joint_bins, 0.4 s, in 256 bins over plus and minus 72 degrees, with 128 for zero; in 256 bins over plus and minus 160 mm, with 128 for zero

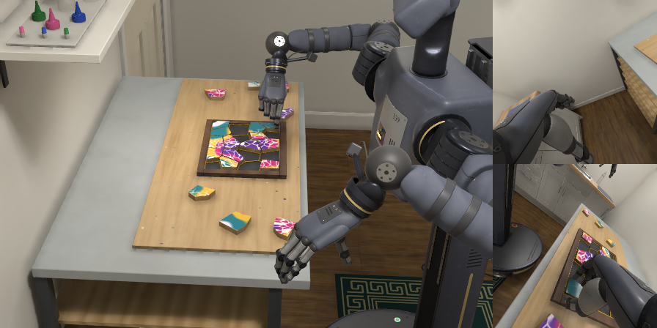R joints 108 119 -112 114 116 -79 -79, 273 -458 885, 0 0 -100, 33 94 0, 21, tips 15 22 124, 15 72 125, 6 43 74, -10 41 66, -21 40 59. L joints 110 94 -81 128 85 -82 34, 421 384 1079, 0 0 -100, -100 0 0, 96, tips 15 12 123, 21 -106 124, 4 -106 125, -13 -107 122, -28 -104 102. Torso joints 646. Base. Camera 726 1244 1867, -17 -82 -54, -98 20 1

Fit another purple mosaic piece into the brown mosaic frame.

129 129 129 127 128 127 129 56 128 128 128 128 128 128 128 128 128 128 128 128 128 127 129 128 128 128 128 128 128 128 255 128 128 128 128 128 128 128 128 128 128 128 128 128 128 128 128 128 128 128
